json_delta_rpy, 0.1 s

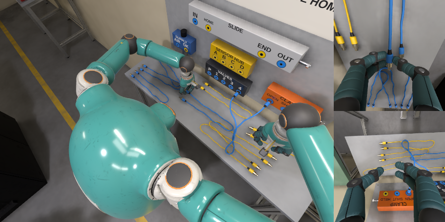R 340 -331 1054, 12 0 -99, -2 100 0, 25, tips 0 -21 146, 12 21 146, -12 20 146. L 431 145 825, 4 7 -100, -100 2 -4, 10, tips 0 14 144, 12 -13 145, -12 -13 146. Base. Camera 12 -297 1675, 25 44 -86, 73 -67 -13

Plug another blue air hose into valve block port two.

{"right": {"grip": 0.19}, "left": {"position": {"x": 1.2, "y": -3.9, "z": 5.7}, "rotation": {"roll": -0.1, "pitch": 0.4, "yaw": -4.1}, "grip": 0.00}}
